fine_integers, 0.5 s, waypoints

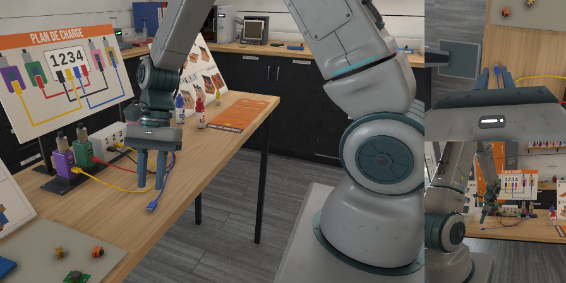R 474 10 67, -8 36 -93, 98 21 -1, 28. Base. Camera 114 460 427, 39 -82 -42, -90 -43 0
47424,985,6669,-17814,-21904,-3313,2844,0,0,0

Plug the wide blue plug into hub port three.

47892,380,1412,-17564,-22075,-3273,2844,-8,0,0
